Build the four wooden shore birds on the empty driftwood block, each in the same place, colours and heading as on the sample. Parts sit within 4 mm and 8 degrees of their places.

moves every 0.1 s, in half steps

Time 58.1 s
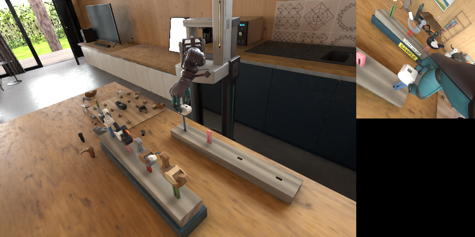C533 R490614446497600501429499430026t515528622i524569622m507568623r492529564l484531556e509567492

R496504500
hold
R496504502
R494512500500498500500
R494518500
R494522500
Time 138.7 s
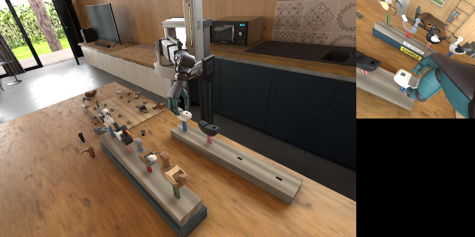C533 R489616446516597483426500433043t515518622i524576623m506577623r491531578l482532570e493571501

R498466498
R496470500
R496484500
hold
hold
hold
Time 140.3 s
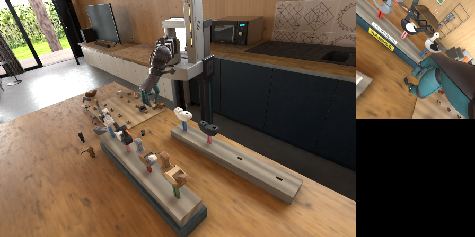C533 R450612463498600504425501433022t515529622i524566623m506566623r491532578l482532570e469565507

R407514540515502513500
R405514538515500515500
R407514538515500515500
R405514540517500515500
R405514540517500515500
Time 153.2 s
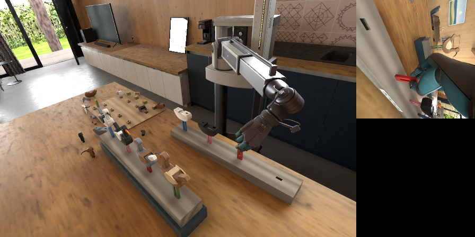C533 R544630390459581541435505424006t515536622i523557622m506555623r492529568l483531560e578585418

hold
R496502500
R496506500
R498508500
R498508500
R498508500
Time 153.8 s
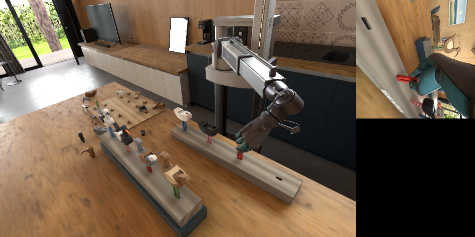C533 R544632390459581541435505424006t515536622i523557622m506555623r492529568l483531560e577586418

R498508500
R498510500
R496508500
R496504502
hold
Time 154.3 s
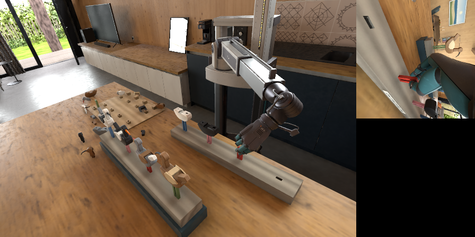C533 R543634390459581541435505424006t515536622i523557622m506555623r492529568l483531560e577588418

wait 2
Rt500503499i500499500m500497499r500500499l500500501
Rt501500500i501500500m500501500r500500499l499500500
Rt500499500i500501500r499500500l501500500
Rm500501500r499500500l501500500
Rt500499500i499501501m500501500r501500500
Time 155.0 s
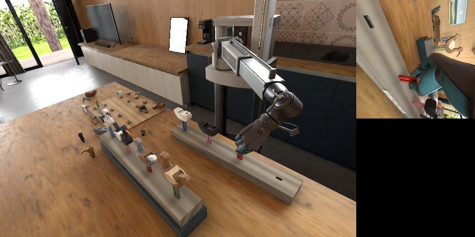C533 R543634390459581541435505424008t515534623i523558622m506557624r491529568l483530560e577588418

R498500500t500499500i500502501m500501500r501500500
Rt500495500i500505501m500505500l500500501
Rt500493500i500508501m500510500r499500503l500500502
Rt500491499i500512500m500512499r499500505l500501508
Rt500490499i501513500m500512499r499500505
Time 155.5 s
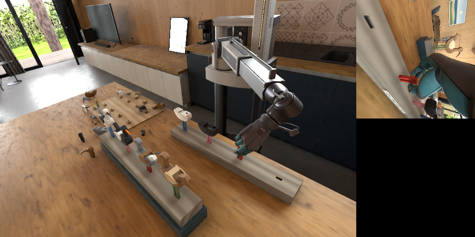C533 R543634390459581541435505424028t515526622i523569623m507568623r492529572l483531564e577588418

Rt500489500i501512500m500511500r500501503l500501505
Rt500489500i500511500m500511500r500501503l500502504
Rt500493500i500506500l500501502
Rr500501502l500501502
Rr500501501l500501502
hold
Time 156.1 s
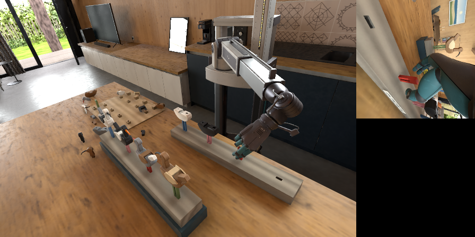C533 R543634390459581541435505424052t515514622i524581623m507581623r492531578l482532569e577588418

R498494500
R498486500l500500501
R498476500
R496468500
R487462511500502498500
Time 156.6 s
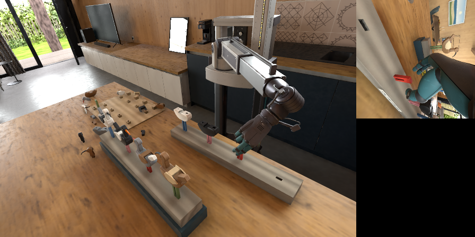C533 R543628390459581541435505424052t515514622i524581623m507581623r492531578l482532570e577584418

R470456532500508496500
R453452551498514496500
R440452564496516496500
R431454572498518494500
R429456575498520494500
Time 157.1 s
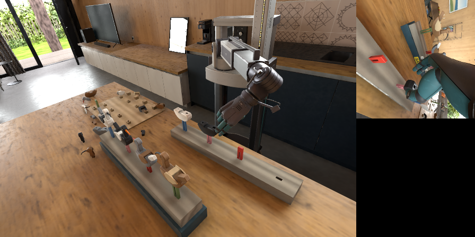C533 R529615407469584544425507434052t515514622i524581623m507581623r492531578l482532570e565572429

R429464575498522494500
R425472579496522496500
R425478579496520496500
R424482581496520494500
R424484581496522494500
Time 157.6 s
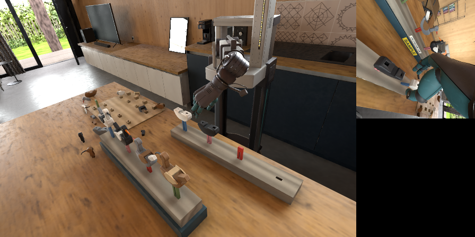C533 R510608429483588545414509450052t515514622i524581623m507581623r492531578l482532570e546564446

R424486581498522496500
R422490581498522496500
R422492581496522496500
R424496581494522496500
R424500581494522498500
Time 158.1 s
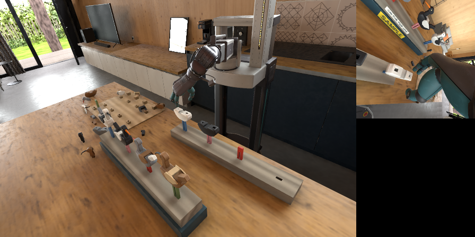C533 R490606451497590543406512469052t515514622i524581623m507581623r492531578l482532570e526561463

R422506583496520498500
R422512583496520496500
R424516581496520496500
R424518581494522498500
R424518581494522500500
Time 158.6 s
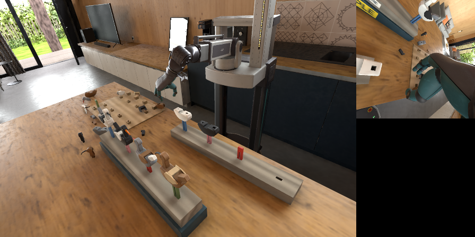C533 R470610474508592537402514488052t515514622i524581623m507581623r492531578l482532570e507562481

R426518581494520498500
R426518581494520498500
R424516581494522500500
R424516581494522500500
R424518581494520500500
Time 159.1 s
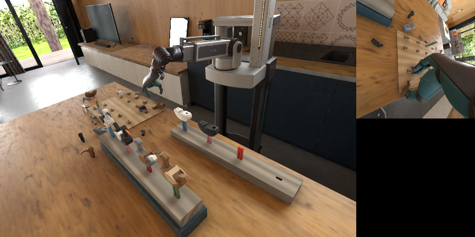C533 R450615496518594528402516507052t515514622i524581623m507581623r492531578l482532570e488565499

R424518583494520500500
R426518581496520500500
R426518581496520500500
R426518581494522502500
R424518581494522502500
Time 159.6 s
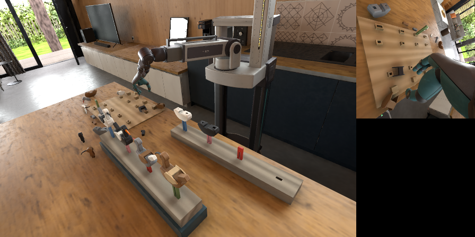C533 R430620519523596518405518526052t515514622i524581623m507581623r492531578l482532570e469569517

R426518581494520502500
R427518579494520502500
R427518579494520502500
R424518581494522502500
R426516581494522504500
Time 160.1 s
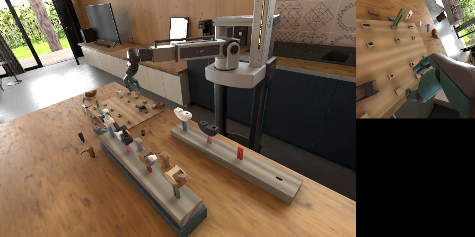C533 R411625541526596506412521543052t515514622i524581623m507581623r492531578l482532570e449572535

R426518581494520504500
R427518579496520504500
R426518581496522504500
R429518579494520504500
R426518581494520504500
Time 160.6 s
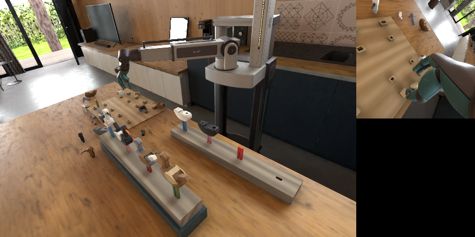C533 R393629562524597496421522556052t515514622i524581623m507581623r492531578l482532570e430575555

R426518581496522504500
R429516579496522504500
R431516578494520504500
R435516572496518506500
R442514564498518506500
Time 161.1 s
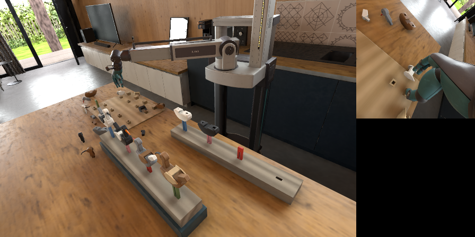C533 R372634585519597485434524571052t515514622i524581623m507581623r492531578l482532570e410579574

R457518547498514504500
R474524526
R487520511500502502500
hold
R500502498
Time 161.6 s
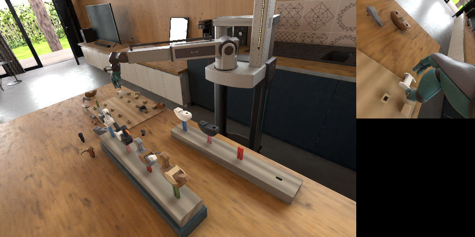C533 R367639591517597483437524574052t515514622i524581623m507581623r492531578l482532570e404583581

hold
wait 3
R502500494
hold
hold
hold
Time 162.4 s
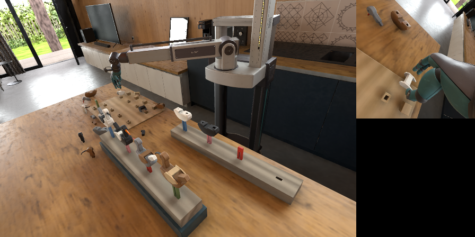C533 R367639591517597483437524574052t515514622i524581623m507581623r492531578l482532570e404583580

R500518498500502500500
R498538500502504500500
R498538500
R498528498
R500522498
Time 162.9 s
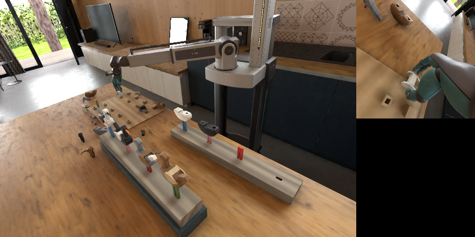C533 R367646591517597483438523575052t515514622i524581623m507581623r492531578l482532570e404589580

R500518498
R500510498
hold
hold
Rt500501500i500499500m500498500
Rt500504500i500496500m500495500
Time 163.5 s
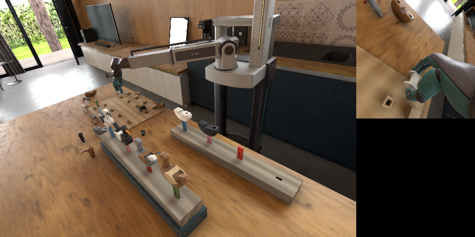C533 R367649591517597484438523575051t515515622i524581623m507580623r492531578l482532570e404592580

Rm500495500
Ri500496500m500495500
Rt500502500i500495500m500495500
Ri500494500m500495500
Rt500502500i500494500m500495500
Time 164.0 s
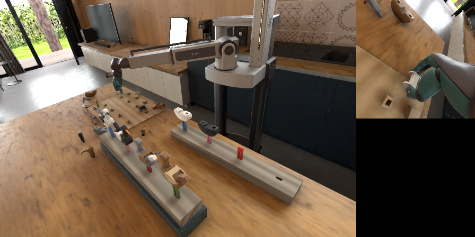C533 R367649591517597484438523575040t515519622i524574623m506572623r492531578l482532570e404592580

Rt500504500i500494500m500495500
Rt500499500i500494500m500499500
Rt500502500i500498500m500498500
Rt500508498i500497499m500497498r500500498l501500499
Rt501514497i499496499m500494498r500499496l501499496
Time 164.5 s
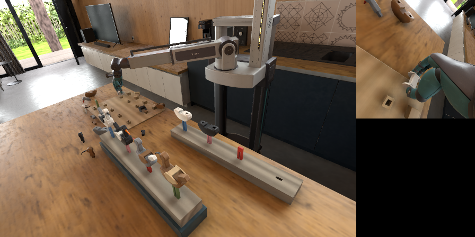C533 R367649591517597484438523575036t515519622i524570623m507570623r492531577l482532569e404592580

Rt501515497i499494499l502499496
R500498498t501513498i499493499m499493498r500499496l502499496
R500490498t501512498r500499496l502500496
R500478498t501511498r500499496l501499496
R500466498t501511498i499494499m500494498r500499496l501499496
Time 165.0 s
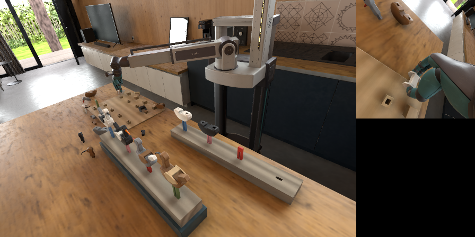C533 R367645591516597484438523575035t515520622i524569623m506569623r492530572l484531562e404590580

R500462498r500499496l500499496
R500476498r500499496
Rt501510498m500495499r500499496l500500498
Rr500500496l500501498
Rr500500496
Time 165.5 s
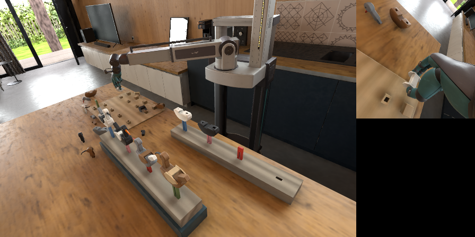C533 R367641591517597484438523575035t515519622i523569623m506569623r492528566l483531557e404585580

R502498496
R513488483500496500500
R526476464502490500500
R546474443504484500500
R563478426506480500500
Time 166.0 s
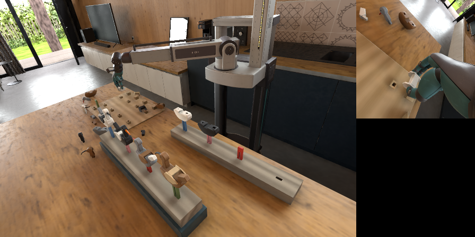C533 R375637582517598487431521569035t515519622i523569623m506569623r492528565l483531557e411582574

R570478416506478500500
R570478414504478500500
R570478414504478500500
R570480414504478502500
R572480415504476502500
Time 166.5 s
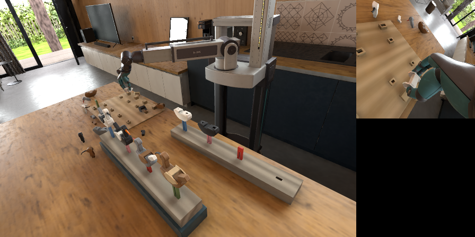C533 R394631559517598496418516554035t515519622i523569623m506569623r492528565l483531557e433578555

R572478415504476502500
R570478414504476500500
R570480414504476500500
R570480414504478502500
R570480414502478502500
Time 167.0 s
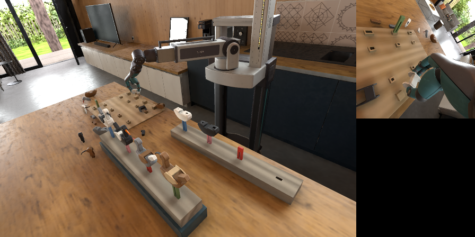C533 R414625536514599504407512535035t515519622i523569623m506569623r492528565l483531557e456574538

R570480414502476502500
R568480414504476502500
R560478408504476502500
R552478403502478502500
R547480403500478502500
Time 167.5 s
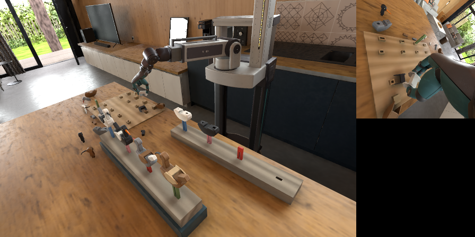C533 R432619512509599510401507514035t515519622i523569623m506569623r492528565l483531557e475570521

R545480401502478502500
R549480399502478504500
R551480401502478504500
R554480405500478504500
R558478408500478502500
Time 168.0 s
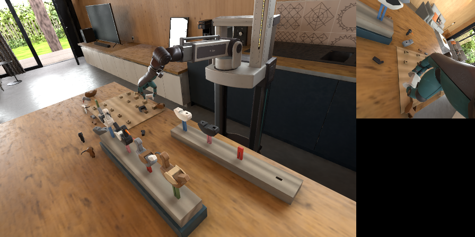C533 R446613486502599514400503493035t515519622i523569623m506569623r492528565l483531557e489566503

R562480412500478502500
R566480412500478504500
R570480416500478504500
R573478421500478504500
R575480425500478504500
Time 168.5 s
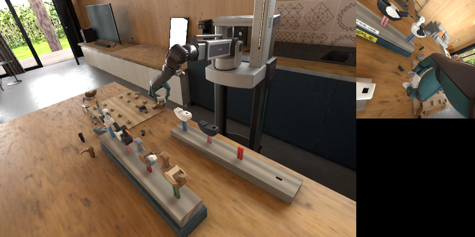C533 R466607463494599515404498473035t515519622i523569623m506569623r492528565l483531557e506563488

R577480425500478504500
R581482429500478504500
R585486431500476504500
R584494435500476504500
R588502436500476504500
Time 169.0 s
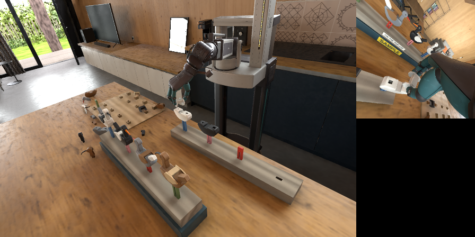C533 R489604444486598514412494452035t515519622i523569623m506569623r492528565l483531557e525560477

R588508436500474504500
R585510433498474504500
R577512429498476502500
R569514428498476502500
R558516434498480504500
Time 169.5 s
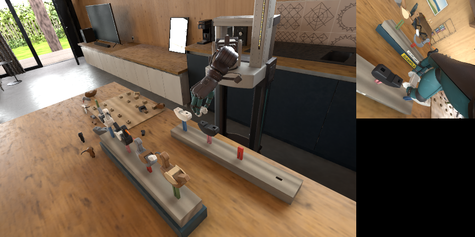C533 R511607425478597509426490433035t515519622i523569623m506569623r492528565l483531557e543564467

R544516447498484502500
R524524470498490500500
R507532488
R498522498
hold
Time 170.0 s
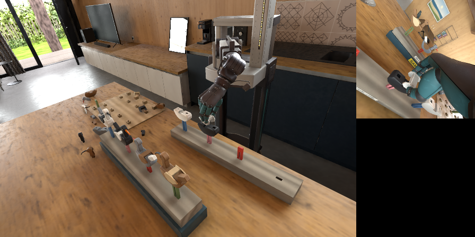C533 R517613419477597507430488429035t515519622i523569623m506569623r492528565l483531557e548569462

hold
R496500502
hold
hold
R496500502
R494500502
